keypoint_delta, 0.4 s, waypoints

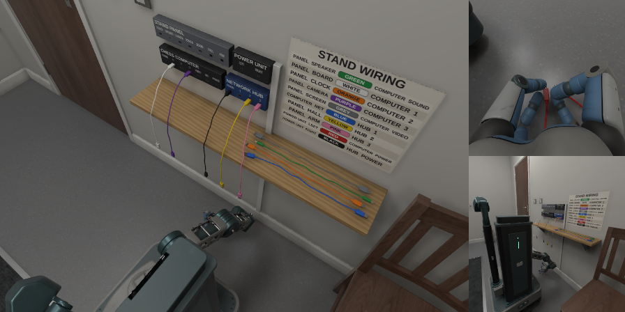R -168 1649 753, -74 67 5, 51 52 68, 19, tips 0 -14 157, 21 0 124, 0 24 157, -24 0 157. Base. Camera 1693, 0 80 61, 100 0 0

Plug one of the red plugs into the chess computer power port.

R498513499503503501498499495t500500500i500500500m500500500r499500500 B500500500
